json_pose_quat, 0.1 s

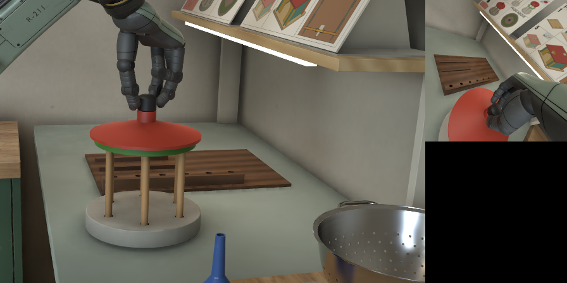R 499 -189 231, 0 0 -100, 98 18 0, 30, tips 20 32 149, 31 81 150, 8 81 149, -13 49 76. Base. Camera -92 -1070 436, 62 74 -25, 77 -63 5
{"arm": {"position": [0.499, -0.189, 0.231], "rotation": [0.000, 0.640, 0.769, -0.002], "gripper": 0.030, "thumb": [0.020, 0.032, 0.149], "index": [0.031, 0.081, 0.150], "middle": [0.008, 0.081, 0.149], "ring": [-0.013, 0.049, 0.076]}, "base": [0.000, 0.000, 0.000]}

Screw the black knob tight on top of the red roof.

{"arm": {"position": [0.499, -0.189, 0.232], "rotation": [-0.001, 0.500, 0.866, 0.002], "gripper": 0.024, "thumb": [0.019, 0.037, 0.149], "index": [0.031, 0.076, 0.150], "middle": [0.008, 0.082, 0.149], "ring": [-0.013, 0.049, 0.079]}}
